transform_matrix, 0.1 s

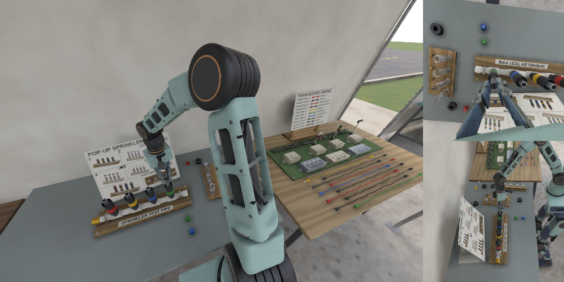R 460 168 205, 0 0 -100, -36 93 0, 17. Base. Camera 1 106 754, 74 -27 -62, -34 -94 0
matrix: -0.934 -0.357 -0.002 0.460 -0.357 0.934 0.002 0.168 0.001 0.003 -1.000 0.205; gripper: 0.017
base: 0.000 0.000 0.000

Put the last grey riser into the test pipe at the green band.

matrix: -0.934 -0.357 0.002 0.460 -0.357 0.934 0.004 0.168 -0.003 0.003 -1.000 0.180; gripper: 0.012
